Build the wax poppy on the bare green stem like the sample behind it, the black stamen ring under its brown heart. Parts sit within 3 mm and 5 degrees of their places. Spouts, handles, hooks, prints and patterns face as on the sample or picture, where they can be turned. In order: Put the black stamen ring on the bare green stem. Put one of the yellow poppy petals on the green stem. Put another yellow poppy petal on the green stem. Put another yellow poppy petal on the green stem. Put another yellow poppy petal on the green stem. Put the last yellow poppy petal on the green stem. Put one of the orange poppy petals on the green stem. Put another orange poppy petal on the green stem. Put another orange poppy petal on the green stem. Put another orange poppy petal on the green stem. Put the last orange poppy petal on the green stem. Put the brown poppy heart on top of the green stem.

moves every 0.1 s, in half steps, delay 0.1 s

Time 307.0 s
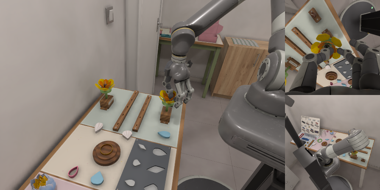C535 R538610413500600500560500420011t500490675i530560678m500525676r470560678e618483425

Rm500499502
hold
hold
hold
R504484496
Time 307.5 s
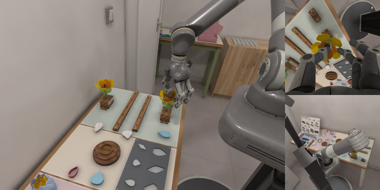C535 R538609413500600500560500420018t500484676i530560678m500525678r470560678e618483425

R506468496500504500500
R508464504500528500500
R505470514500558500500e517484479
R505484522500576500500e509486482
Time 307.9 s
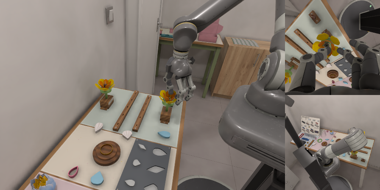C535 R539603413500600500546500411018t500483676i530560678m500525678r470560678e622479419

R507494526500586500500e501486484
R504498528500590500500e497486486
R505500526500590500500e495486486
R507500526500590500500e493486486
